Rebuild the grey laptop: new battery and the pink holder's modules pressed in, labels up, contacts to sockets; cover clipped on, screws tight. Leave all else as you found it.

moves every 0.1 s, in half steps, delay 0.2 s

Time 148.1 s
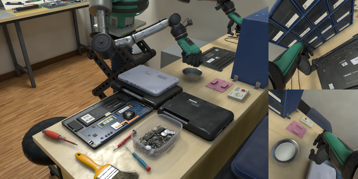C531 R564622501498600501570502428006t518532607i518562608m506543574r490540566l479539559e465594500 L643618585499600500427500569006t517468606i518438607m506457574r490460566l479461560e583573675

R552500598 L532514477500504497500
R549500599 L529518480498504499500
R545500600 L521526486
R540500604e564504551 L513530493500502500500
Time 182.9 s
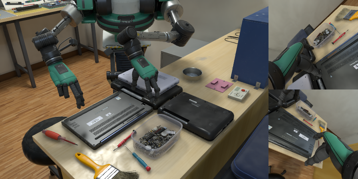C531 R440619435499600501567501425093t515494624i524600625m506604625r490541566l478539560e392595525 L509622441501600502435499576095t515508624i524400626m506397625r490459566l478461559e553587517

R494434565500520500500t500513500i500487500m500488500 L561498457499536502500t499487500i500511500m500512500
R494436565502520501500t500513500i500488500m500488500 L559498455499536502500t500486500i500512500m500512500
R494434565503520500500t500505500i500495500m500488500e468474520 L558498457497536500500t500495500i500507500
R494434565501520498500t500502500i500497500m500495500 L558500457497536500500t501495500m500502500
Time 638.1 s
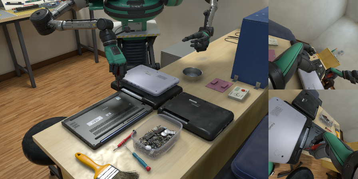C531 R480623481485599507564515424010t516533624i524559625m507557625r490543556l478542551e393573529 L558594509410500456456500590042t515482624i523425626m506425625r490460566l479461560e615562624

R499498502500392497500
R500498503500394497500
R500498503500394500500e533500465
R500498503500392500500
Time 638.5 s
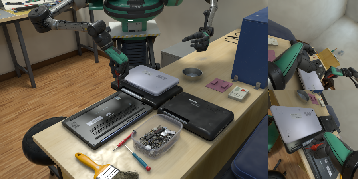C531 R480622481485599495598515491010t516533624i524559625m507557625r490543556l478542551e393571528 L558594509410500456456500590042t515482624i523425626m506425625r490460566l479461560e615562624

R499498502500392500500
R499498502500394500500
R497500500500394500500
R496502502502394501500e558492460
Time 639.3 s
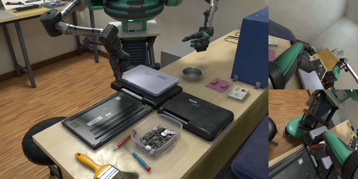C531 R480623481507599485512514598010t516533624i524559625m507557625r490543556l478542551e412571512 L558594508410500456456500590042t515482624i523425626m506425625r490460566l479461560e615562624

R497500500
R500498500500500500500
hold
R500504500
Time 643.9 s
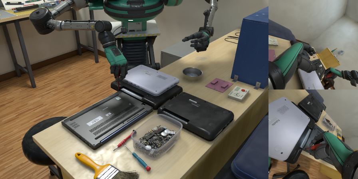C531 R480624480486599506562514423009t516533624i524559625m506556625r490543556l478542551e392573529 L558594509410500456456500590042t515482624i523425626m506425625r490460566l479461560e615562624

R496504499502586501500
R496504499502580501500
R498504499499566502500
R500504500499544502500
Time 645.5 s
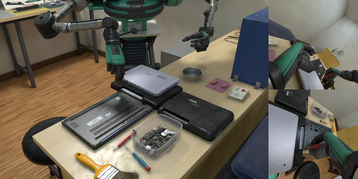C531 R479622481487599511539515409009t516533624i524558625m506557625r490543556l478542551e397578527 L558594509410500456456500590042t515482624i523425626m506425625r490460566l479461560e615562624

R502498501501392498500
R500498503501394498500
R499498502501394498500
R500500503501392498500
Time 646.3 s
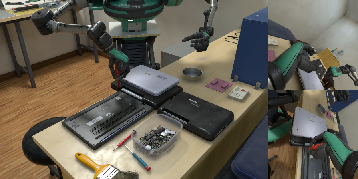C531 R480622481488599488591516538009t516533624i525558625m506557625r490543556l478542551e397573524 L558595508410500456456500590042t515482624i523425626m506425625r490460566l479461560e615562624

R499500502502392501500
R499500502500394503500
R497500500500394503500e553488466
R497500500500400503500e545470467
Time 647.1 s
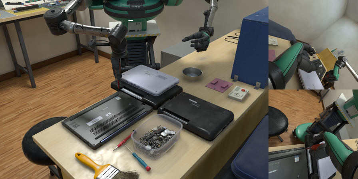C531 R480623481508599486483515597009t516533624i525558625m506557625r490543556l478542551e416568510 L558595508410500456456500590042t515482624i523425626m506425625r490460566l479461560e615562624

hold
hold
R502502501
R500506500
R499506502
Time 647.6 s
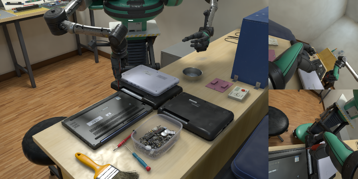C531 R480623481508599486483515597009t516533624i525558625m506557625r490543556l478542551e416569509 L558595508410500456456500590042t515482624i523425626m506425625r490460566l479461560e615562624

hold
hold
R500500500
hold
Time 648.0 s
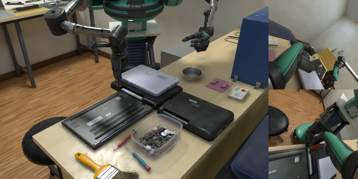C531 R480624481508599486483515597009t515533624i525558625m506557625r490543556l478542551e416569510 L558595508410500456456500590042t515482624i523425626m506425625r490460566l479461560e615562624

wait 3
R500502500500508500500
R500502500500522500500
R499502502500536500500
R499502502500548500500
R500504500500564500500
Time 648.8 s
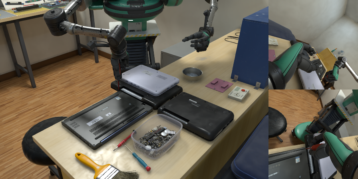C531 R480624481507599485493515599009t515533624i525558625m506557625r490543556l478542551e415569510 L558595509410500456456500590042t515482624i523425626m506425625r490460566l479461560e615562624

R502504501500580500500
R502504501500588500500
R500504500500588500500
R500504500501578498500
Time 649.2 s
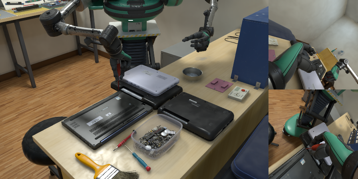C531 R480624481498599484541516590009t515533624i524558625m505556625r490543556l478542551e410571514 L558595509410500456456500590042t515482624i523425626m506425625r490460566l479461560e615562624

R500504500501562498500t503516495i497490497m501496498
R500504500500542500500
R499504502500520500500
hold
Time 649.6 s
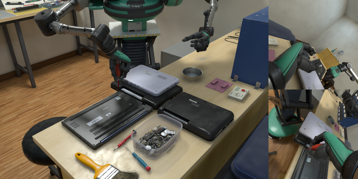C531 R480624481491599486580515558010t516533624i524558625m506557625r490543556l478542551e402572520 L558595509410500456456500590042t515482624i523425626m506425625r490460566l479461560e615562624

hold
R497500500
R497498500
R501498498
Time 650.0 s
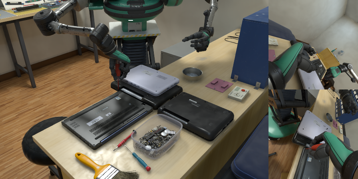C531 R480624481490599487583515554010t516533624i524558625m506557625r490543556l478542551e400572521 L558595509410500456456500590042t515482624i523425626m506425625r490460566l479461560e615562624

hold
R501500498
R500502500
hold
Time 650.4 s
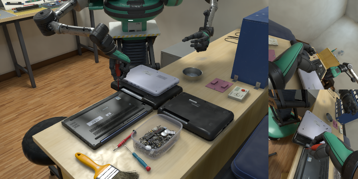C531 R480624481490599487583515554010t516533624i524558626m507557625r490543556l478542551e401572521 L558594508410500456456500590042t515482624i523425626m506425625r490460566l479461560e615562624

hold
R500500500
R500498500
R501498498
hold
R503500500
hold
R500502500
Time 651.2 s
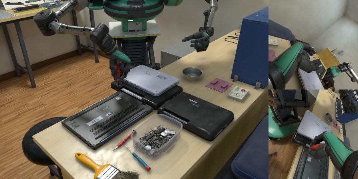C531 R480624481490599487583515554010t516533624i524558626m507557625r490543556l478542551e401572520 L558595508410500456456500590042t515482624i523425626m506425625r490460566l479461560e615562624

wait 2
R500502500500508500500
R500502500500522500500
R500504497500538500500
R500504497500552500500
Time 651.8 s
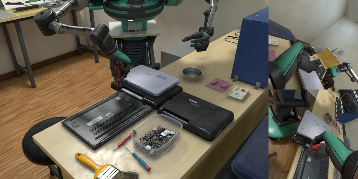C531 R481624481490599487584515553010t516533624i524558626m507556625r490543556l478542551e401573521 L558595509410500456456500590042t515482624i523425626m506425625r490460566l479461560e615562624

R500504497500566500500
R498504496500578500500
R498504496500586500500
R498504496500586500500
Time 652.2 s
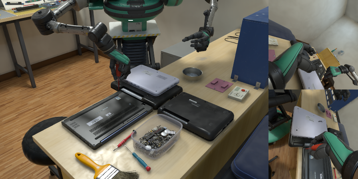C531 R481624480486599491597516520010t516533624i524558626m507556625r490543556l478542551e397572524 L558594509410500456456500590042t515482624i523425626m506425625r490460566l479461560e615562624

R497504497498576499500
R497504497498564499500
R498504499500544500500
R500504500500520500500
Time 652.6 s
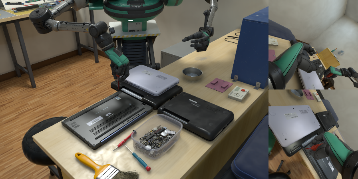C531 R480624480484599501592515463010t516533624i524558626m507556625r490543556l478542551e393572528 L558594509410500456456500590042t515482624i523425626m506425625r490460566l479461560e615562624

R500504500500506500500
hold
hold
R500504500500502500500
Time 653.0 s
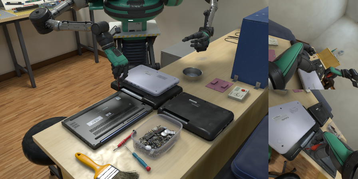C531 R480624480484599504582515445010t516532624i524558625m507556625r490543556l478542551e392573529 L558594509410500456456500590042t515482624i523425626m506425625r490460566l479461560e615562624

R500504500500516500500
R498504499500532500500
R497504500500546500500
R497504500500558500500
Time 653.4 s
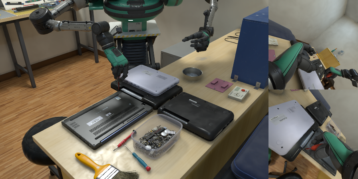C531 R480624480485599505578515439010t516532624i524558625m507556625r490543556l478542551e392573529 L558594509410500456456500590042t515482624i523425626m506425625r490460566l479461560e615562624

R497504500500572500500
R496504499502582501500
R496504499502586501500
R496504502500582500500
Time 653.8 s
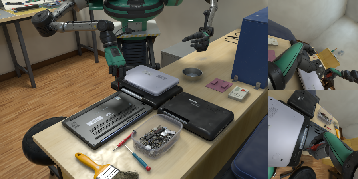C531 R480624480489599511544515411010t516532624i524558625m507556625r490543556l478542551e394576529 L558594509410500456456500590042t515482624i523425626m506425625r490460566l479461560e615562624

R496504502500570500500
R497504500500554500500
R499504502502530501500t501517495i498491497m499496499
hold
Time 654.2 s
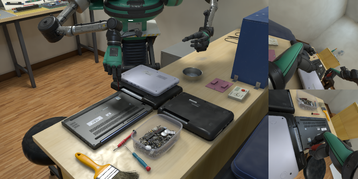C531 R479624480496599515492515401010t516532624i524558625m507556625r490543556l478542551e402582526 L558594509410500456456500590042t515482624i523425626m506425625r490460566l479461560e615562624

hold
hold
R499496502
R500490500499494502500
R503490500499458502500
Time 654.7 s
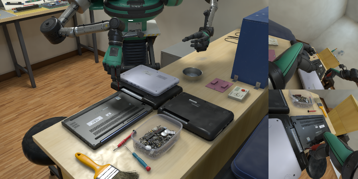C531 R479624480497599516483515403010t515533624i523558626m506556625r490543556l478542551e404584525 L558594509410500456456500590042t515482624i523425626m506425625r490460566l479461560e615562624

R504494501500418500500
R503498503501398498500
R503498503501394498500e452460521
R503498503500394500500
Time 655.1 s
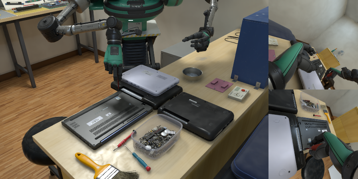C531 R480622480492599514512515402010t515533624i523559626m505556625r490543556l478542551e400581526 L558595508410500456456500590042t515482624i523425626m506425625r490460566l479461560e615562624

R503498503498394499500
R503500505500394497500
R502498504501394498500
R500498503501392498500
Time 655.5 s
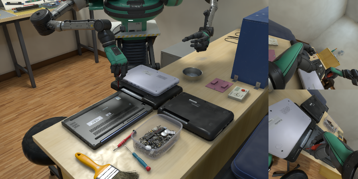C531 R480622480483598505577516438010t515533624i523559626m505556625r490543556l478542551e393574529 L558595508410500456456500590042t515482624i523425626m506425625r490460566l479461560e615562624

R500498503503392497500
R500498503503392497500
R500498503501394498500
R499498504500394500500
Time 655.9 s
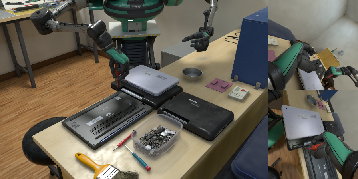C531 R480623481485599493598516510010t515533624i523559626m505556625r490543556l478542551e395573526 L558594508410500456456500590042t515482624i523425626m506425625r490460566l479461560e615562624

R499498504502392501500e554494456
R497500503502392501500
R497500500502394501500
R499500502502394501500e555486464
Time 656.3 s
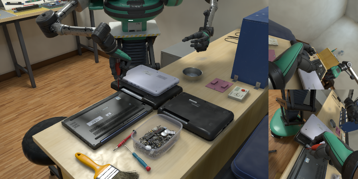C531 R480622481494599485564515576010t515533624i523559626m505556625r490543556l478542551e405574518 L558594508410500456456500590042t515482624i523425626m506425625r490460566l479461560e615562624

R497500503502400501500e545462464
R497500500500436503500
R497498500500476503500
hold
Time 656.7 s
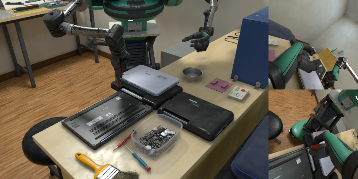C531 R480623482506599486494515599010t515533624i523559626m505556625r490543556l478542551e415570510 L558595508410500456456500590042t515482624i523425626m506425625r490460566l479461560e615562624

hold
R501504498
R501508498
hold
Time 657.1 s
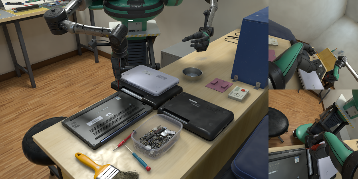C531 R480623482507599487483514598010t515533624i523559626m505556625r490543556l478542551e416568509 L558595508410500456456500590042t515482624i523425626m506425625r490460566l479461560e615562624

hold
R500500500
hold
R500500500500502500500t500516494i499490496m500496498
R500502500500514500500
R502502501500528500500
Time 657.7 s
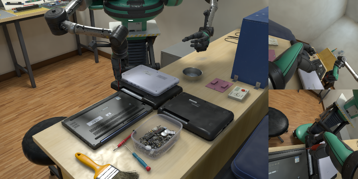C531 R480624481507599487484514598010t515533624i523559626m505556625r490543556l478542551e417568509 L558595509410500456456500590042t515482624i523425626m506425625r490460566l479461560e615562624

R503502500500542500500
R503504500500556500500
R501504498498572499500
R501504498498584499500
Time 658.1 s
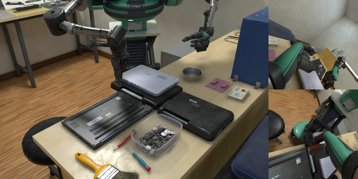C531 R480624481504599486502514599009t514533624i525558625m505556625r490543556l478542551e415569510 L558595509410500456456500590042t515482624i523425626m506425625r490460566l479461560e615562624

R501502498500588497500t503516495
R501504498501584498500
R501504498501570498500
R500504500500554500500
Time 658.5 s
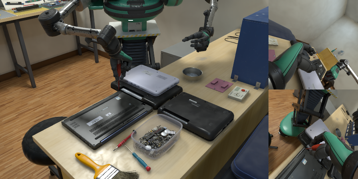C531 R481624481495599485555515582009t514533624i525557625m505556625r490543556l478542551e407571516 L558595509410500456456500590042t515482624i523425626m506425625r490460566l479461560e615562624

R500504500498530499500
hold
R500504500500502500500
hold
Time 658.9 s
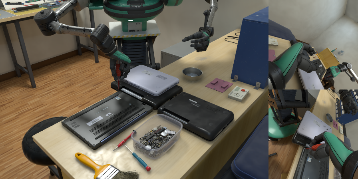C531 R481624481490599488583515554009t515533624i525557625m505556625r490543556l478542551e401572520 L558595509410500456456500590042t515482624i523425626m506425625r490460566l479461560e615562624

hold
R500504500500502500500
R500504500500514500500
R498504499500528500500
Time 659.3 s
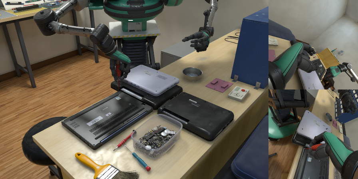C531 R481624481490599488583515553009t515533624i525557625m505556625r490543556l478542551e401572520 L558595509410500456456500590042t515482624i523425626m506425625r490460566l479461560e615562624

R498504499500544500500
R497504497500558500500
R498504496500572500500
R498504496500582500500t504517495i497491497
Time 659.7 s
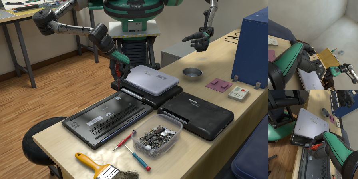C531 R481624481488599490592515536009t515533624i525557625m505556625r490543556l478542551e398572522 L558595509410500456456500590042t515482624i523425626m506425625r490460566l479461560e615562624

R497504497500584500500
R498504499500580500500
R498506499500568500500
R498506499500554500500
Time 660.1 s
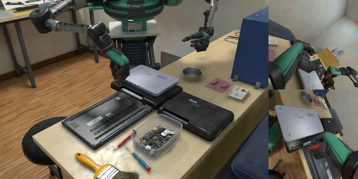C531 R480624480484599498597515482009t515533624i524558625m505556625r490543556l478542551e393571527 L558594509410500456456500590042t515482624i523425626m506425625r490460566l479461560e615562624

R498504499500532500500
hold
R500506500500502500500
hold
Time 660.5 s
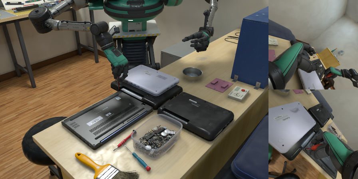C531 R480624480485599504583515446009t515533624i524558625m505556625r490543556l478542551e392572529 L558594509410500456456500590042t515482624i523425626m506425625r490460566l479461560e615562624

R499504502500502500500
R499504502500514500500
R497504500500530500500
R497504500500544500500
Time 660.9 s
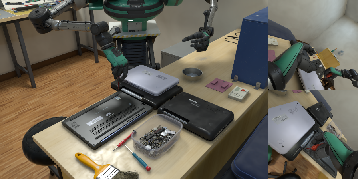C531 R480624480486599505581514444009t516533624i524558625m505556625r490543556l478542551e392572529 L558594509410500456456500590042t515482624i523425626m506425625r490460566l479461560e615562624

R497506500502556501500
R497506500502570501500
R496504499500580500500
R496504502500584500500
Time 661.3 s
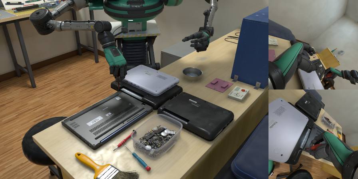C531 R480624480488599510557515419009t516533624i524558625m505556625r490543556l478542551e393574529 L558594509410500456456500590042t515482624i523425626m506425625r490460566l479461560e615562624

R496504502502584501500
R497504500500572503500
R499506502500556503500
R499506502500532503500
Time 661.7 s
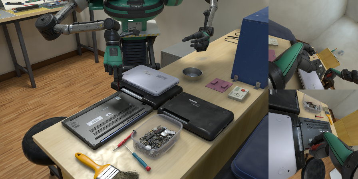C531 R479624480496599515502515401009t516533624i524558626m505556625r490543556l478542551e399580527 L558594509410500456456500590042t515482624i523425626m506425625r490460566l479461560e615562624

R499504502502512501500
hold
R499506502500500500500
Rt502516494
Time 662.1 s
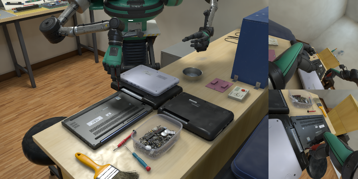C531 R479624480499599515483515403009t516533624i524558626m505556625r490543556l478542551e403583525 L558594509410500456456500590042t515482624i523425626m506425625r490460566l479461560e615562624

hold
R500504500
R500496500
R500488500502492501500
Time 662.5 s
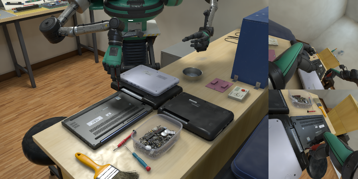C531 R479624480499599515483514403009t515533624i524558626m505556625r490543556l478542551e403583525 L558594509410500456456500590042t515482624i523425626m506425625r490460566l479461560e615562624

R502486501500456500500
R503492500500418500500
R503498503500398500500e448460523
R503500503500394500500
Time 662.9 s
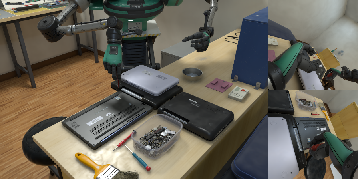C531 R480622480495599515503515401009t515533624i524558626m505556625r490543556l478542551e401581525 L558595508410500456456500590042t515482624i523425626m506425625r490460566l479461560e615562624

R503498503500392500500
R502498501498392499500
R502498501500394497500
R502498501500394497500
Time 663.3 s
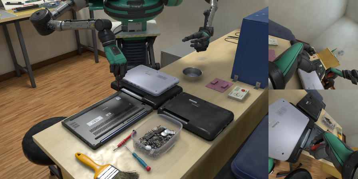C531 R480622481485599508571516431009t516533624i524558626m505556625r490543556l478542551e393574529 L558594508410500456456500590042t515482624i523425626m506425625r490460566l479461560e615562624

R502498501500392497500
R502498501500392497500
R500498503501392498500
R499498502501392498500
